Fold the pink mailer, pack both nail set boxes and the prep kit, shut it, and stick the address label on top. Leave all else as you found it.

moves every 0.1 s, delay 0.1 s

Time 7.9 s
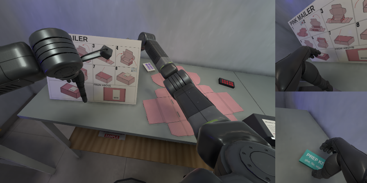C547 R491606417476597492450495587069t515505625i521589626m504589625r488590622l472592608e547571330 L453576325500600500551500414096t515512623i521394624m504394625r487393622l472396602e401539259 E468539

R501512498
R500510498
R500506498
hold
hold
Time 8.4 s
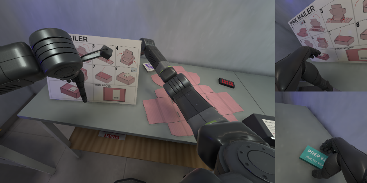C547 R491611417476597493452495588069t515505625i521589626m504589625r488590622l472592608e548575329 L453576325500600500551500414096t515512623i521394624m504394625r487393622l472396602e401539259 E468539

hold
Rt500503500i500497500m500495500r500495500l500495501
hold
Rt500503500m500495500r500495500l500495500
Rt500503500i500497500m500495500r500495500l500495500
Rt500503500m500495500r500495500l500495500
Rt500503500i500497500m500495500r500495500l500495500
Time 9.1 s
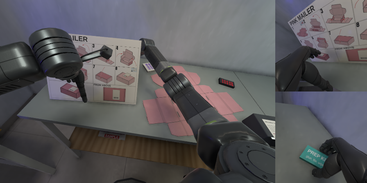C547 R491611417476597493452495588061t515508625i521586626m504583625r488584622l472585609e548575329 L453576325500600500551500414096t515512623i521394624m504394625r487393622l472396602e401539259 E468539

Rt500504500i500496500m500495500r500495500l500495500
Rm500495500r500495500l500495500
Rt500504500i500496500m500495500r500495500l500495500
Rt500504500i500495500m500495500r500495500l500495500
Rt499500500i500495500m500499500r500495500l500495500
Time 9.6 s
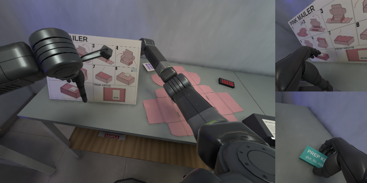C547 R491611417476597493452495588050t515513625i521580626m504576625r488576622l472576609e548575329 L453576325500600500551500414096t515512623i521394624m504394625r487393622l472396602e401539259 E468539

Ri500494500r500495500l500495500
Ri500493500m500501500r500500499l500495500
Ri500493500r500501500l500495500
Rt500506499i500498499m500498499r500499500l501500500
Rt501512499i500497499m500497499r500499500l500502500
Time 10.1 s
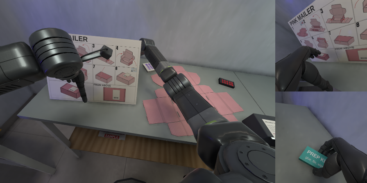C547 R491611417476597493452495588049t515511625i521573626m504575626r488572621l472569609e548575329 L453576325500600500551500414096t515512623i521394624m504394625r487393622l472396602e401539259 E468539

Rt501516498i500495498m500496499r500498500
Rt501513499
Rt501513499i500491499m500495500l500499500
Rr500497499
Rm500496499
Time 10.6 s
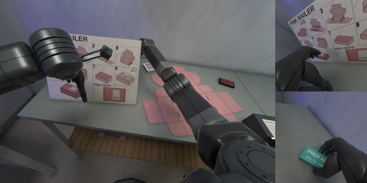C547 R491611417476597493452495588045t516513624i521574625m504573625r487572622l472570609e548575329 L453576325500600500551500414096t515512623i521394624m504394625r487393622l472396602e401539259 E468539

hold
hold
R510481499500499500500
R522466500499497499500e513482506
R538469502499496499500
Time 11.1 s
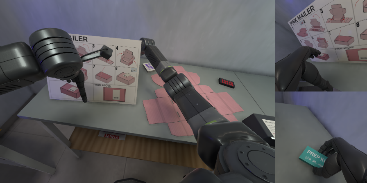C547 R493609417476597492451495587045t516513625i521573626m504572625r487571621l472569609e549574329 L453577325500600500551500414096t515512623i521394624m504394625r487393622l472396602e401539259 E468539

R549483501498495498500
R553491498498496498500t499514498i499493498r500499500
R553493494499497497500
R553494489500499496500
R552493484502500496500
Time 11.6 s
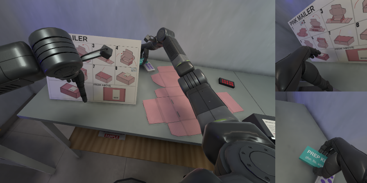C547 R518600416481597488445499584045t515513624i521574625m504573625r487571622l472569609e563569329 L453576325500600500551500414096t515512623i521394624m504394625r487393622l472396602e401539259 E468539

R552493481503501496500
R551494479503502495500
R549496476503502494500
R547497473504502493500e549493473
R546497469504503492500e553485466
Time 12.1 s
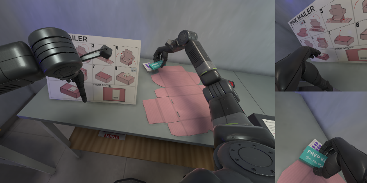C547 R546598406490599494447500585045t515513624i520574625m504573625r487572622l472569609e588572319 L453576325500600500551500414096t515512623i521394624m504394625r487393622l472396602e401539259 E468539

R541497468504503492500
R523498479503501495500
R507498492
hold
R499499500
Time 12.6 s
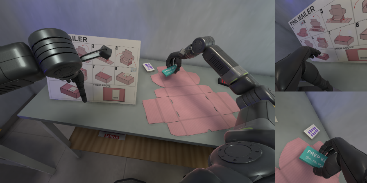C547 R562597395500600501450500587045t515513624i520574625m504573625r487572622l472569609e607564306 L453576325500600500551500414096t515512623i521394624m504394625r487393622l472396602e400539259 E468539

hold
hold
hold
R500498498
hold
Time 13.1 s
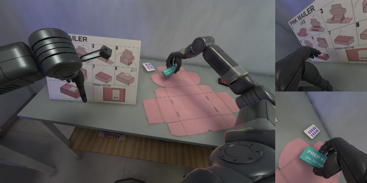C547 R562597395500600500450500587045t515513624i520574625m504573625r487572622l472569609e607564306 L453577325500600500551500414096t515512623i521394624m504394625r487393622l472396602e400539259 E468539

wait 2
R500493498e498499500 L500493498e503504501
R500484498e497495500 L500485498e506505501
R501477498501500500500e496490500 L500478497501500500500e508502499
R501473498e494488500 L500474497e510498499
R500472498e493485501 L500472498e511493498
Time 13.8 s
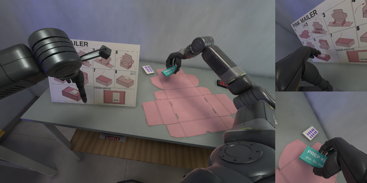C546 R561597397500600501450499586045t515513624i520574625m504573625r487572622l472569609e605566308 L452576327500600500551500414096t515512623i521394624m504394625r487393622l472396602e401545261 E468539

R499475499e493484501 L499476499e510490498
R499477499500500500500e494484501 L499478500e509489498
R499478500e494485500 L499480499e509490498
R499479499e494484500 L500480499e509490498
R499479499e495483500 L499479499e510490498
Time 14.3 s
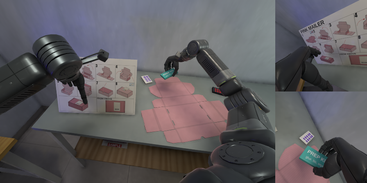C543 R556597404500600501449499586045t515513624i520574625m504573625r487572622l472569609e598571314 L448577333500600500551500414096t515512623i521394624m504394625r487393622l472396602e401554265 E468539

R500480499e495483500 L499480499e510491499
R500481499e494484500 L500482499500500500500e511494499
R499486498e494486499 L500487499e511497498
R499493499499500499500 L499493499e510505500
L499498499500500500500e507508501
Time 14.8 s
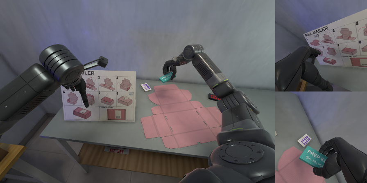C541 R553601408500600501449499586045t515513624i520574625m504573625r487572622l472569609e592576319 L445580338500600500552500414096t515512623i521394624m504394625r487393622l472396602e403563267 E468539

R500500498500500500500
R500496499
R500497498
hold
B499498496
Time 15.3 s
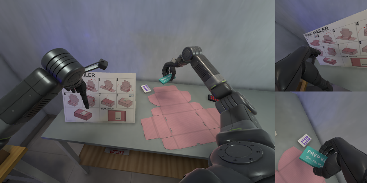C541 R553602409500600500449500586045t515513624i520574625m504573625r487572622l472569609e592576319 L445581338500600500552500414096t515512623i521394624m504394625r487393622l472396602e404567268 E468539

B496493486
L501499498 B492487473
B488481461
B485475451
B482471442
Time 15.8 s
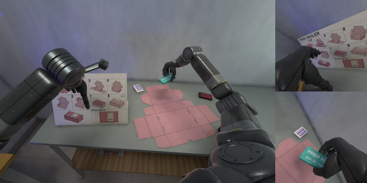C541 R554602409500600500449500586045t515513624i520574625m504573625r487572622l472569609e593576318 L445581338500600500551500414096t515512623i521394624m504394625r487393622l472396602e406567268 E468539

B479468435
B477466429
B476464425
B476464425
B477464426
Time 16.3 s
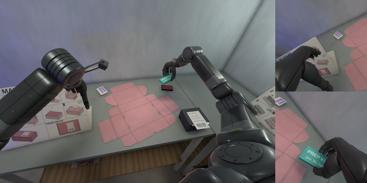C541 R553602408500600500449500586045t515513624i520574625m504573625r487572622l472569609e592576318 L445581338500600500551500414096t515512623i521394624m504394625r487393622l472396602e405567267 E468539

B478466430
B479469435
B482472442
B485476451
B489482463
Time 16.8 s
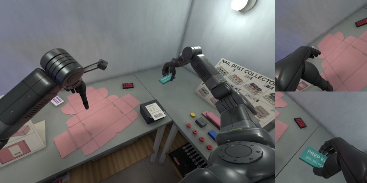C541 R553602408500600500449500586045t515513624i520574625m504573625r487572622l472569609e591576319 L444581338500600500552500414096t515512623i521394624m504394625r487393622l472396602e403567267 E468539

B492488475
B496494487
hold
hold
hold
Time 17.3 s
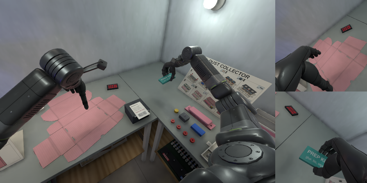C540 R552602409500600500449500586045t515513624i520574625m504573625r487572622l472569609e591576319 L444581338500600500552500414096t515512623i521394624m504394625r487393622l472396602e403567267 E468539

hold
hold
hold
hold
hold
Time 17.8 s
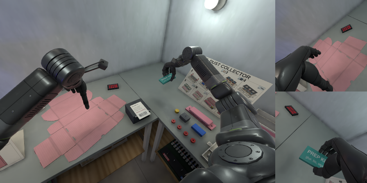C541 R553602409500600500449500586045t515513624i520574625m504573625r487572622l472569609e592576319 L445581338500600500552500414096t515512623i521394624m504394625r487393622l472396602e404567268 E468539

R489519497498498504500t499513498i501493499m500495498
R479540496496495509500
R475549495496494511500
R475548495496494511500
R477549495496495510500
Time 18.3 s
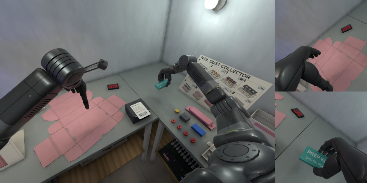C541 R546616408490599495445498583045t515513624i521573625m504572625r487572622l472569609e588583318 L445581338500600500552500414096t515512623i521394624m504394625r487393622l472396602e404567268 E468539

R479548496497495509500
R487541497
R494532498500499502500
R499522498
R500515498
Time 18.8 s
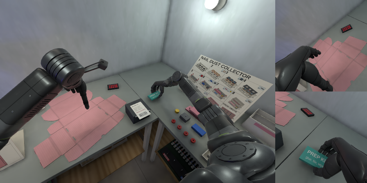C541 R537640406478597490439494579045t515513624i521573625m504572625r487572622l472569609e579593318 L445581338500600500552500414096t515512623i521394624m504394625r487393622l472396602e404567267 E468539

R500506498
hold
Rt501514499i499494499m500496499
hold
R500498499
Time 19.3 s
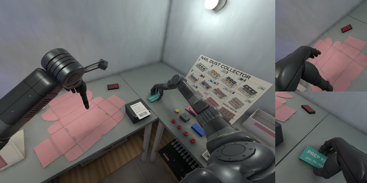C541 R537644406478597490439494579045t515513624i521573625m504572625r487572622l472569609e578595317 L445581338500600500552500414096t515512623i521394624m504394625r487393622l472396602e404567268 E468539

hold
Rt500507500i500497500m500498500
Rt499500500i501500500m500499500r500500501
Rt500499500i500501500m500501500r500501500l500501500
Rt500499500i500502500m500502500r500502500l500502500
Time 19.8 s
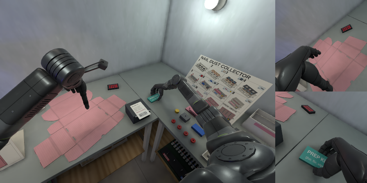C541 R537644406478597490439494579047t515511625i521574626m504573625r487572622l472569609e578595317 L445581338500600500552500414096t515512623i521394624m504394625r487393622l472396602e404567268 E468539

Rt500499500i500502500m500503500r500503499l500503500
Rt500498500i500503500m500503500r500503500l500504500
Rt500494500i500509500m500510500r500512500l501510500
Rt500496500l501513500
Rt500499500i500506500
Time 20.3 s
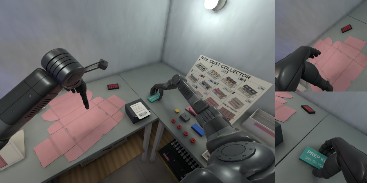C541 R537644406478597490439494579059t515507625i521581626m504581625r487581622l473578610e578595317 L445581338500600500552500414096t515512623i521394624m504394625r487393622l472396602e404567268 E468539

Rl500505500
Rt500502500l499503500
Rl499503500
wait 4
R499498499
hold
hold
R500499499
hold
R500494499t500497500i500503500m500504500r500503500l500502499 L497501498t500498501i500502501m500503500r500503500l500502501
R499474499t500491500i500509500m500509500r500509500l500507498 L481512495498496500500t500492501i500508501m500508500r500508500l500506503e486494491
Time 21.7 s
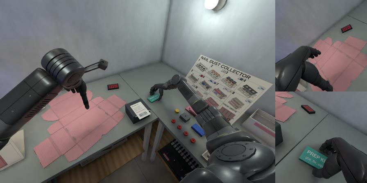C541 R537644406478597490439494579061t515508625i521585626m504585625r487585622l472588609e578595318 L445581338500600500552500414096t515512623i521394624m504394625r487393622l472396602e404567268 E468539

R497452499t500486500i500514500m501514500r500513500l500511496 L463525492495493501500t500489501i500511501m500512500r500512500l500508504e474489483
R488445497500499498500t500484499i500516499m501517500r500513500l500513494 L453530490495491501500t500488500i500513500m500512500r500512500e471485480
R477450496501498496500t500488498i500511498m500513500r500513500l500509495 L453531490495491501500t500488500i500511500m500512500r500512500l500504502e477495481
R463460496502497495500i500506499m500507500r500508500l500505497 L454531491495491501500t500488500i500512500m500512500r500512500l501507503e483506482
R452471495502496493500 L455532491494491501500t500486500i500512500m500512500r500512500l501512503
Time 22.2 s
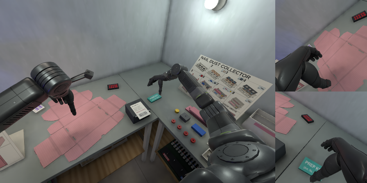C540 R532623406481598490438495578096t515490624i521604625m504604625r487602622l473601604e581589320 L426594335499600492562495421073t515497624i521410625m504409625r488409622l472404606e393563259 E468539

R444478494503495492500 L454532490494491501500t500487500i500511500m500512500r500512500l500516502
R443482494504495492500 L454531490495491501500t500489500m500511500r500510500l500513500
R443490493503495492500 L454531490495491501500t500491499i500505499m500503499r500506500l500508499
R443496492503496493500 L454531490495491501500t500502500i500502500m500501500r500501500l500499500
R443505492503496493500 L455532491495491501500t500499500i500503500m500502500r500501500l500502500
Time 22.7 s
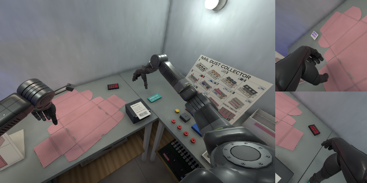C541 R504613405495600494432501573096t515488623i521606624m504606625r487606622l473602604e565586329 L402611330499598481574488434039t515479624i521425625m504426625r488426622l473423609e387569251 E468539

R443512492503496493500 L456533491495492501500t501488497i500507499m500505499r500501500
R445515492503496494500 L465538493496493501500t500499500i500502500m500501500l500502500
R444516491503496495500 L474541494497495501500t500493499i500504500m500502500l500501500
R445517491503497494500 L487527496t499506502i500497501m500499501
R448519492503497494500
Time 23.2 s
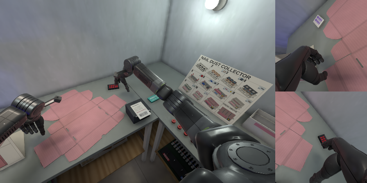C541 R475620402508600498427507568096t515488623i521606624m504606625r487606622l473602603e542585332 L382632327501596473582483446031t515475623i521430625m504428625r488427622l472425609e387576248 E468539

R457527493503497495500 L501499499501500501500
R468534494502498497500 Lt500502500
R484524496501499499500 L501499499
hold
hold
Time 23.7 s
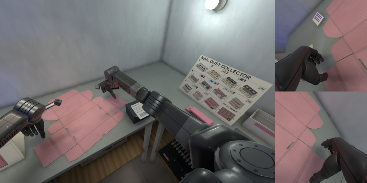C541 R455633399516599502425511565096t515488623i521606624m504606625r487606622l473602603e522584329 L381634327501596473583484446036t515478624i521428626m504428625r488427622l472425609e388577247 E468539

R502499499
hold
hold
hold
R501499500 L501498499
hold
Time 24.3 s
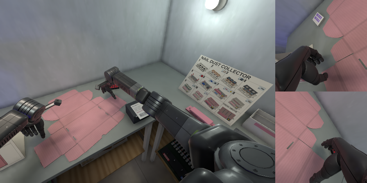C541 R455634399516599502425511565096t515488623i521606624m504606625r487606622l472603603e522584329 L381634327501596473583484446036t515478624i521428626m504428625r488427622l472425609e388577247 E468539

hold
hold
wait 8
E510504
E536512
E569523
